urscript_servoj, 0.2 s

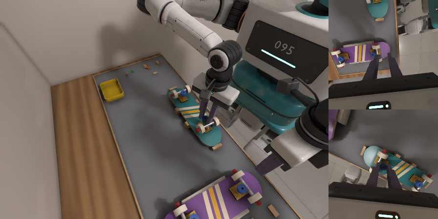R joints 106 25 -101 125 -80 78 -95, 310 -57 94, 0 0 -100, 22 -98 0, 24. L joints 101 47 -79 124 107 -102 -19, 345 173 184, 0 0 -100, -99 14 0, 30. Torso joints 306. Base. Camera 621 144 588, -33 -51 -79, -82 57 -2
servoj([1.8559, 0.4311, -1.7561, 2.1773, -1.3951, 1.3697, -1.6551]) # right
rq_move(208) # right
servoj([1.7577, 0.8279, -1.3717, 2.1622, 1.8672, -1.7743, -0.3308]) # left
rq_move(196) # left
set_torso([0.306])
set_base([0.000, 0.000, 0.0000])

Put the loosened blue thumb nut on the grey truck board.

servoj([1.8201, 0.4408, -1.7186, 2.1794, -1.4088, 1.4060, -2.1223]) # right
rq_move(254) # right
set_base([0.000, 0.000, 0.0001])
